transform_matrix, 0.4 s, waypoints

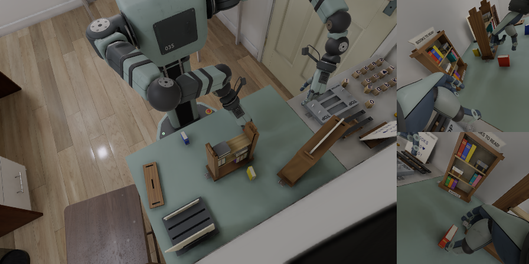R 406 133 89, 0 30 -95, 100 1 0, 37, tips 13 5 105, 13 73 105, 5 36 62, -9 34 55. L 439 362 141, -17 -25 -95, -82 57 -1, 38, tips 13 -5 105, 13 -73 105, 5 -37 62, -8 -34 55. Base. Camera 747 -186 891, -44 14 -89, 46 88 -9
right matrix: -0.014 1.000 -0.004 0.406 0.954 0.014 0.300 0.133 0.300 0.000 -0.954 0.089; gripper: 0.037; thumb: 0.013 0.005 0.105; index: 0.013 0.073 0.105; middle: 0.005 0.036 0.062; ring: -0.009 0.034 0.055
left matrix: -0.548 -0.819 -0.170 0.439 -0.779 0.574 -0.254 0.362 0.305 -0.006 -0.952 0.141; gripper: 0.038; thumb: 0.013 -0.005 0.105; index: 0.013 -0.073 0.105; middle: 0.005 -0.037 0.062; ring: -0.008 -0.034 0.055
base: 0.000 0.000 0.000

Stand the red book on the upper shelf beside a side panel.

right matrix: -0.008 1.000 -0.003 0.406 0.955 0.009 0.298 0.138 0.298 0.000 -0.955 0.078; thumb: 0.013 0.004 0.105; index: 0.012 0.073 0.105; ring: -0.009 0.034 0.056
left matrix: -0.546 -0.820 -0.170 0.439 -0.781 0.572 -0.252 0.362 0.304 -0.004 -0.953 0.141; index: 0.013 -0.074 0.105
